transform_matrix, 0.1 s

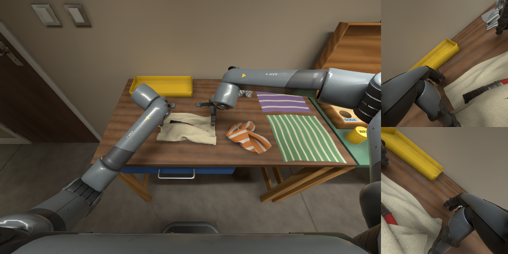R 607 -106 903, 1 0 -100, 100 -6 1, 96, tips 17 -13 122, 29 106 123, 6 107 125, -18 107 121. L 609 133 898, 0 0 -100, -100 2 0, 96, tips 17 13 122, 29 -106 123, 6 -107 125, -18 -107 121. Base. Head 0 52. Camera 125 0 1416, 62 0 -79, 0 -100 0
right matrix: 0.057 0.998 0.008 0.607 0.998 -0.057 -0.002 -0.106 -0.002 0.008 -1.000 0.903; gripper: 0.096; thumb: 0.017 -0.013 0.122; index: 0.029 0.106 0.123; middle: 0.006 0.107 0.125; ring: -0.018 0.107 0.121
left matrix: -0.017 -1.000 0.001 0.609 -1.000 0.017 -0.003 0.133 0.003 -0.001 -1.000 0.898; gripper: 0.096; thumb: 0.017 0.013 0.122; index: 0.029 -0.106 0.123; middle: 0.006 -0.107 0.125; ring: -0.018 -0.107 0.121
base: 0.000 0.000 0.000
head: 0.002 0.907

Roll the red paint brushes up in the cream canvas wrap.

right matrix: 0.057 0.998 0.008 0.606 0.998 -0.057 -0.002 -0.106 -0.002 0.008 -1.000 0.904; thumb: 0.016 -0.010 0.123; index: 0.028 0.099 0.124; middle: 0.006 0.104 0.125; ring: -0.018 0.104 0.121
left matrix: -0.009 -1.000 0.009 0.608 -1.000 0.009 -0.003 0.131 0.003 -0.009 -1.000 0.900; gripper: 0.093; thumb: 0.017 0.004 0.124; index: 0.028 -0.098 0.125; middle: 0.006 -0.103 0.125; ring: -0.018 -0.104 0.121
head: 0.004 0.906
